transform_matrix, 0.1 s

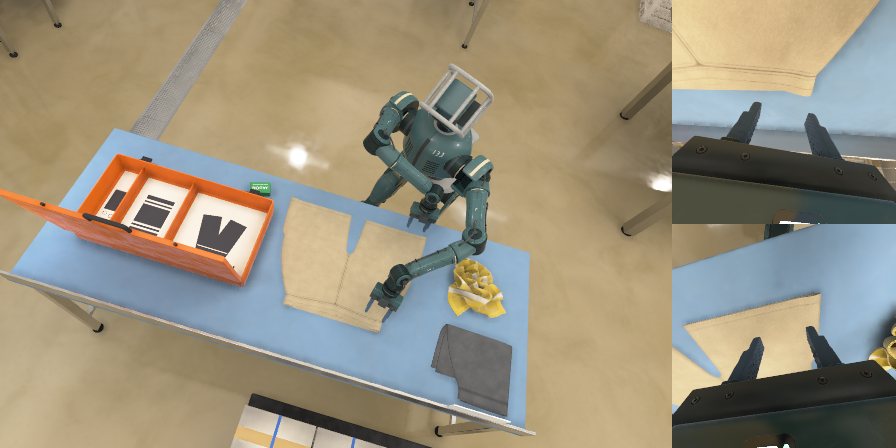R 281 192 99, 15 9 -98, -55 84 0, 60. L 682 349 91, 46 15 -88, -30 96 1, 62. Base. Camera 1261 451 1599, -41 -28 -87, -74 66 14
right matrix: -0.825 -0.546 0.145 0.281 -0.538 0.838 0.093 0.192 -0.173 -0.001 -0.985 0.099; gripper: 0.060
left matrix: -0.838 -0.295 0.458 0.682 -0.255 0.955 0.150 0.349 -0.482 0.009 -0.876 0.091; gripper: 0.062
base: 0.000 0.000 0.000

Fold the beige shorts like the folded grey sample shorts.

right matrix: -0.824 -0.548 0.146 0.273 -0.539 0.837 0.098 0.205 -0.176 0.002 -0.984 0.087
left matrix: -0.825 -0.312 0.472 0.688 -0.266 0.950 0.164 0.345 -0.499 0.009 -0.866 0.083
